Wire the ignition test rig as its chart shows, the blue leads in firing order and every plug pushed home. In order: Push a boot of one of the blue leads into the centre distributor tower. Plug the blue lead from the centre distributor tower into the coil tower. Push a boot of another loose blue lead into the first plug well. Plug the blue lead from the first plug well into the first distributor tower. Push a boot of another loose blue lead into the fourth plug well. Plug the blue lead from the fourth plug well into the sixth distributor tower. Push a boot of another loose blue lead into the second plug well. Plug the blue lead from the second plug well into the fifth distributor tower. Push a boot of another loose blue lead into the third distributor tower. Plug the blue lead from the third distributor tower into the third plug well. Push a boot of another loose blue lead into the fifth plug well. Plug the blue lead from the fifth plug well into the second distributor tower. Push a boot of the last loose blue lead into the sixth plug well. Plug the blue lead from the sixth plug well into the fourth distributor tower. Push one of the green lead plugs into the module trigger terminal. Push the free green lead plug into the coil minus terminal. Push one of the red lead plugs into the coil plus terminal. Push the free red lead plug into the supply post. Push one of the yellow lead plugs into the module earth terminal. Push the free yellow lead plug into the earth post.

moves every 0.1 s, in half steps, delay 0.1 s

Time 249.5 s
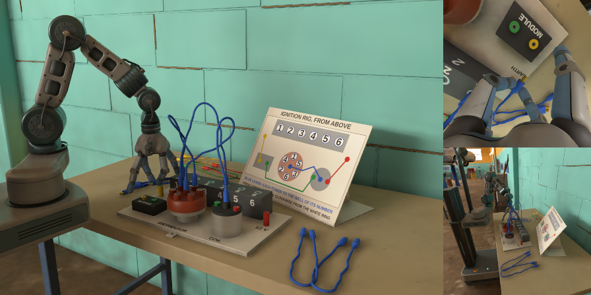C516 R444615576502600503425500566011t500486657i599500655m500515657r403500656e392501561

R496518496t500518489m500471481r498500499
R497516494i499500500r499500500
R496516496r501500500
R496520496t500517490i499500501r502500501
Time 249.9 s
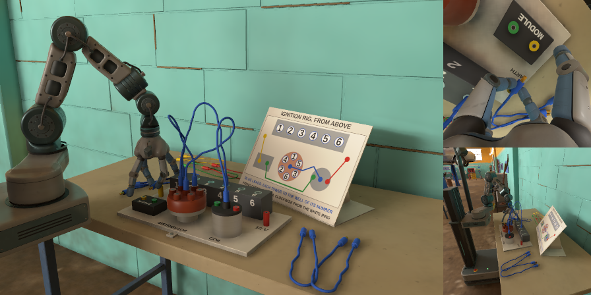C516 R443618576503600502425501566009t500487656i599500655m500515657r401500655e394501562

R500522500
R504520502
R504512504
hold
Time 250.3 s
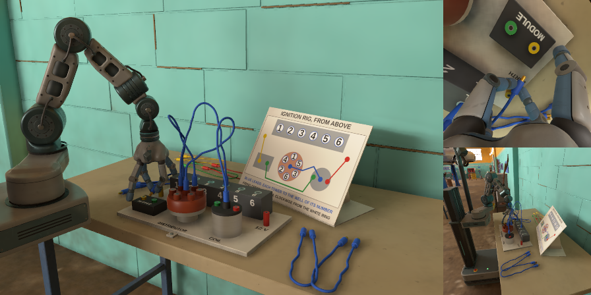C516 R443622575503600502425501566009t500487656i598500656m500515657r403500656e396502562

hold
hold
hold
hold
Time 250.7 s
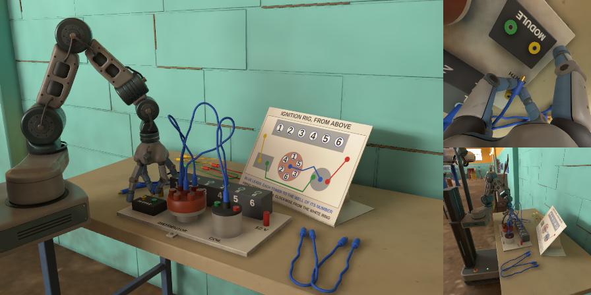C516 R443622575503600502425501566009t500487656i598500656m500515657r403500656e396502562

hold
hold
R498488498
R492472497
R489446505498500502500
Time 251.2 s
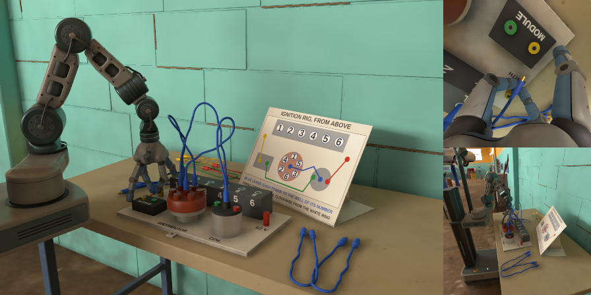C516 R442621575503600502425501566009t500487656i598500656m500515657r403500656e393501561

R490426517
R495416528498498504500
R498416534498496504500
R513422548498490504500
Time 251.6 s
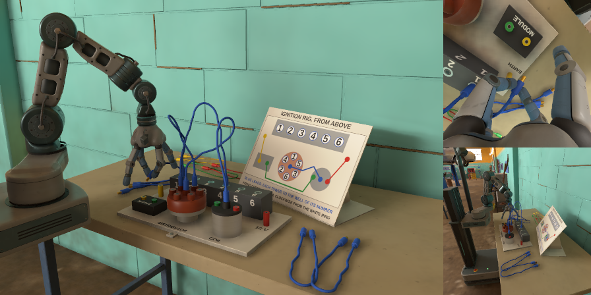C516 R441605579502600501424501565009t500487656i598500656m500515657r403500656e383498560

R528432563498482502500
R543442573500474502500
R555450574504468502500
R567460567508460501500
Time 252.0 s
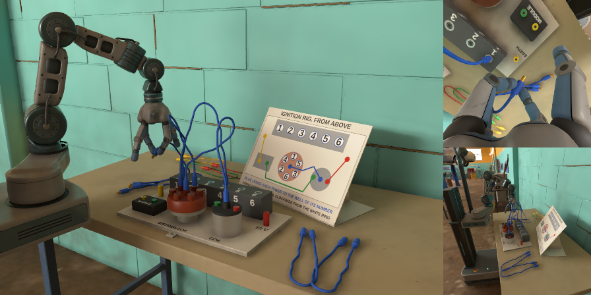C516 R447591592500600500416501554009t500487656i598500656m500515657r403500656e388499564

R580470561512454501500
R590478546520446502500
R596482528526442501500
R593486498536440500500
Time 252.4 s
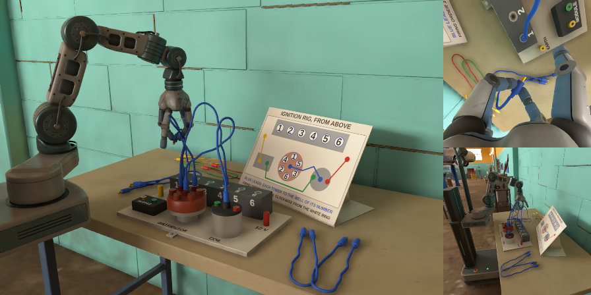C516 R464585604498600509402496520009t500487656i598500656m500515657r403500656e406502566

R586492467544442501500
R567500435552450501500
R545508414556462504500
R516518405552476505500
